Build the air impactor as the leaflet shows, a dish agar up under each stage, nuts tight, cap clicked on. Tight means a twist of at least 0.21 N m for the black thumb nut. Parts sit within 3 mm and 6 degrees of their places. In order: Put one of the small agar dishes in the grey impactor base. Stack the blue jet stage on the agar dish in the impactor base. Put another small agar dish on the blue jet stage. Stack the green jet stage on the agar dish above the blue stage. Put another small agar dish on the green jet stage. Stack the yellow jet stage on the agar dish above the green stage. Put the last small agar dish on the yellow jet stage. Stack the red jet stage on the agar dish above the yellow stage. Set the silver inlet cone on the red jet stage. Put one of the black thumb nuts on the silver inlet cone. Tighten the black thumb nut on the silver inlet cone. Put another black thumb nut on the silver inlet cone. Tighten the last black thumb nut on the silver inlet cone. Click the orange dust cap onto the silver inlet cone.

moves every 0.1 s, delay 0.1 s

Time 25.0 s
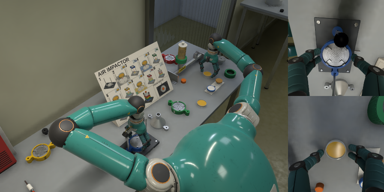C543 R603736556500600500574500432060t500461645i512538646m488538646e638689491 L494729415500600500427500568073t500546646i512456647m488456647e438654368

Rt500505500i500495500m500495500
Rt500505500i500495500m500495500
Rt500505500i500495500m500495500
Rt500499500i500501500m500499500
Rt500504499i500498500m500498500
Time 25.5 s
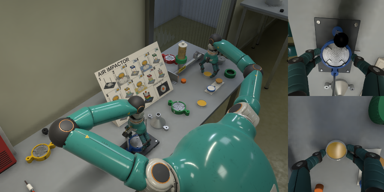C543 R603737555500600500574500432050t500466646i512533647m488533647e639689491 L494729415500600500427500568073t500546646i512456647m488456647e438654368

Rt500507498i500495499m500496499
Rt500510498i500493499m500494499
Ri500493499
Ri500492499m500493499
hold
Lt500490499i500509499m500509499
R500499500 Lt500496500i500503500m500503500
R500496500 Lt500501500i500499500m500499500
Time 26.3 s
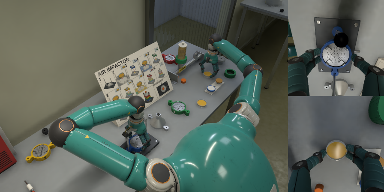C543 R603737555500600500574500432048t500467645i512533647m488532646e639689491 L494729415500600500427500568073t500546645i512456647m488456646e438654368

R499487499 Lt500502500i500498500m500498500
R496478495 Lt500503500i500497500m500497500
R486470483 L500500500t500503500i500497500m500497500
R475468469 L500497499
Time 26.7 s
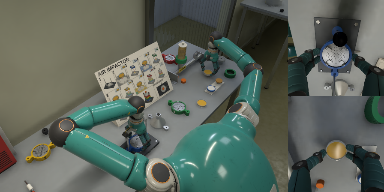C543 R603731555500600500574500432048t500467645i512533647m488532646e639687491 L494729415500600500427500568078t500548645i512453647m488454646e438654368

R467474457 L500489499i500498500m500498500
R463482451500500501500 L500479500
R461486448500500502500 L500464501e505483489
R460486448501500504500 L500451500m500499500e507479486
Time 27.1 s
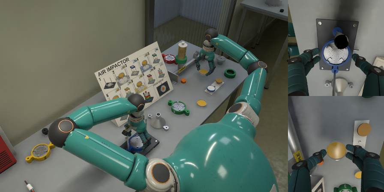C543 R589720538500600501574501432048t500467645i512533647m488532646e642683489 L494725415500600500427500568082t500550645i512451647m488451646e439652367

R461485448501500506500 L498444497e507480484
R461485447500500508500 L492444493e505483479
R460485447498500509500 L477457483
R459485448497500509500 L462474472
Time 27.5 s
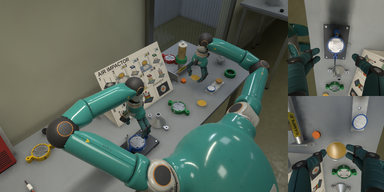C543 R572714515492600504573508432048t500467645i512533647m488532646e642681488 L492702414500600500427500568083t500550645i512451647m488451646e442644359

R459485448496500508500e477504512 L453488466
R459485449495500507500e472499513 L450496464500500500500
R460485449493499505500e464498514 L450498464
R461485449493499503500e454500515 L450498463500500500500
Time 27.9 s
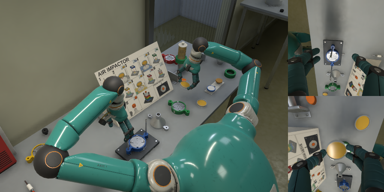C543 R552707490480598498572514432048t500467645i512533647m488532646e629682494 L471695398500600501426500568083t500551645i512451647m488451646e438653330

R460485450493499501500e449491512 L450499464
R460487450494499499500e445488509 L451500464501500500500
R460486449495500498500e440484504 L454497465504500501500
R460487449496500497500e439480499 L458497468505500501500
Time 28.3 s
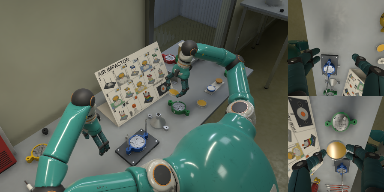C543 R537701471479597490573509432048t500467645i512533647m488532646e611679498 L452694384501600502426500568083t500551645i512451647m488451646e440660314

R460487450498500497500e437478493 L468499477500500501500
R460489449499499496500e435481486 L480501486495500501500e501502498
R460491449499499496500 L491500495495501501500
R460495449500500496500 L497501499
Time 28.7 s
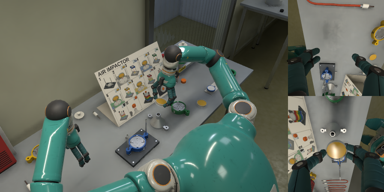C543 R519695448484598487573503432048t500467645i512533647m488532646e583670495 L438693373501600502426499568083t500551645i512451647m488451646e444665305

R459498448502500497500 L500500500
R460503448503500497500
R464515454504500497500
R471530463505500496500
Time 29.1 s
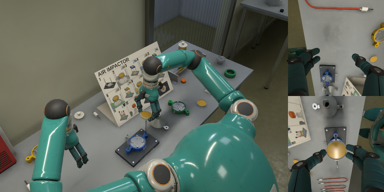C543 R501695425491599489573499432048t500467645i512533647m488532646e556663481 L437693373500600500427500568083t500551645i512451647m488451646e443665305

R483545478505500495500
R494554493505500496500
R500546500504500497500
R501530500503500498500
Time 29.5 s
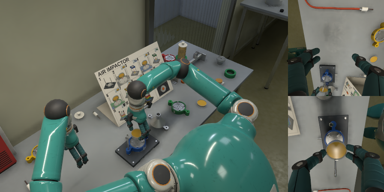C543 R493713415498600497573500432048t500467645i512533647m488532646e543668471 L437693373500600500427500568083t500551645i512451647m488451646e443665305

R501514500
R500504500
hold
hold
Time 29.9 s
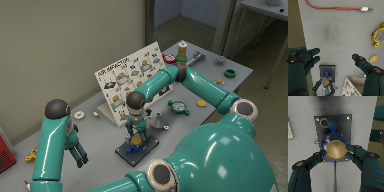C543 R493721415500600500573500432048t500467645i512533647m488532646e542672471 L437693373500600500427500568083t500551645i512451647m488451646e443665305

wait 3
R499504504
R498508507
R499511505
R500510502
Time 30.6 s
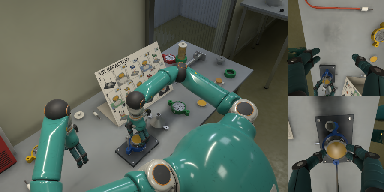C543 R493722416500600500573500432048t500467645i512533647m488532646e542673471 L437693373500600500427500568083t500551645i512451647m488451646e443665305

R500506500
hold
hold
hold
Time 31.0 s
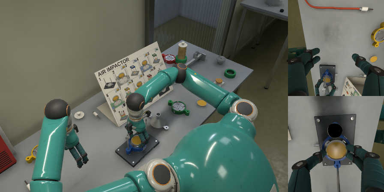C543 R493725417500600500573500432049t500467645i512533647m488532646e542674472 L437693373500600500427500568083t500551645i512451647m488451646e443665305

R500500500t500504499i500496499m500497499
Rt500499500i500499500m500499500
R500499500t500499500i500502500m500502500
Rt500498500i500503500m500503500
Rt500497500i500504500m500504500
R500498500
R500489500i500501500
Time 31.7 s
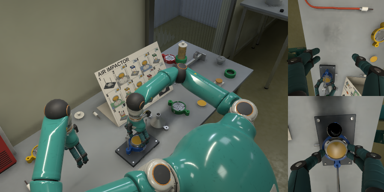C543 R493725417500600500573500432055t500464645i512536647m488535646e542674472 L437693373500600500427500568083t500551645i512451647m488451646e443665305

R500477500 L501500501
R499461500 L507499506503503500500
R501449502e505467494 L516499514506506500500t500503500i500497500m500497500
R511447509e516461501 L528500526502511500500
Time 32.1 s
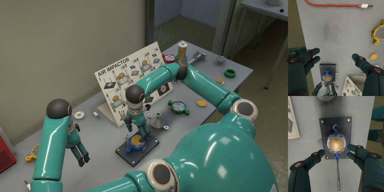C543 R493712417500600500573500432057t500463645i512537647m488536646e543669471 L439693375500600503429498570083t500551645i512451647m488451646e443665306

R523453519e529460510 L538501536496515500500t500502500
R537471531 L544502543495517501500
R546488538 L546502544498518500500e491476551
R550498541499500500500 L547502544500518500500
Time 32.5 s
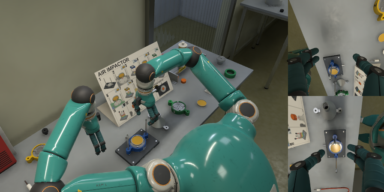C543 R505695427499600500573500432057t500463645i512537647m488536646e554654475 L456694391499600500447500585088t500553645i512448647m488448646e439658320

R550499541498500501500 L547501544501518500500
R550498541498500502500 L547501544500519499500
R550498542498500502500 L546501544500519499500e508482560
R550499542498500502500 L546502543501518500500e514483560
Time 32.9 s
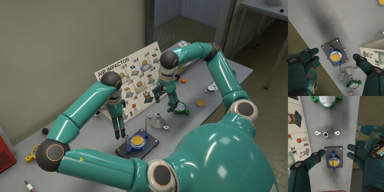C543 R529694447496600497573501432057t500463645i512537647m488536646e587659493 L478694413500600499476501597088t500553645i512448647m488448646e439647351

R550499541498500503500 L547502543501518500500e518487560
R550498540499500503500 L547502543501519500500e522491559
R550498540500500503500 L546502543500519500500e527494558
R551498539501500503500 L546501543500518500500e531497555
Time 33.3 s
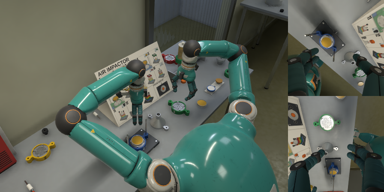C543 R549694463491599495573503432057t500463645i512537647m488536646e612663495 L496695429500600500501500600088t500553645i512448647m488448646e446643371

R552498538502500502500 L546503543501518499500e534501552
R554499535503500500500 L545509542501518500500e536505549
R555499532504501497500 L544517541501518500500e537509545
R556500529503501494500 L542526539501517500500
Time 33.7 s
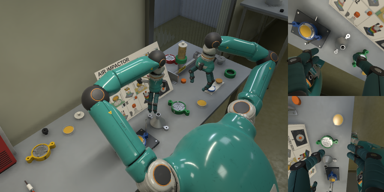C543 R572693479489599498573506432057t500463645i512537647m488536646e644664483 L516698448500600499528501596088t500553645i512448647m488448646e461643395

R557501526502500492500 L539532537501516500500
R555501524501499493500 L538534537501516500500
R551500522500500496500 L538534536501516500500
R539499517 L536533534501515500500
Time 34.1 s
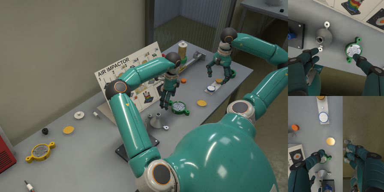C543 R597694490499600500573501432057t500463645i512537647m488536646e661660466 L534711465500600499551501586088t500553645i512448647m488448646e478651413

R525499511 L532530531501513500500
R512500505 L524522524501510500500
L515515516501506500500
L507507508501503500500
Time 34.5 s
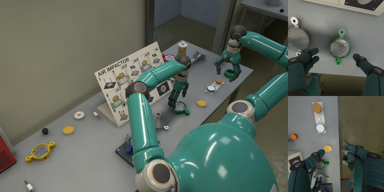C543 R607693494499600499573500432057t500463645i512537647m488536646e667658456 L547723477500600499566501575088t500553645i512448647m488448646e497663423

R499500500
hold
hold
hold
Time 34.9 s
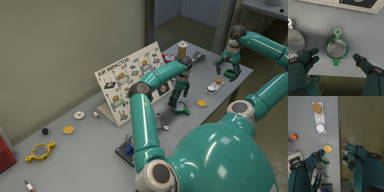C543 R606693494500600500573500432057t500463645i512537647m488536646e667658456 L548724478500600500567500575088t500553645i512448647m488448646e497663424

L500506501
L501513502
L501519502
L501521501
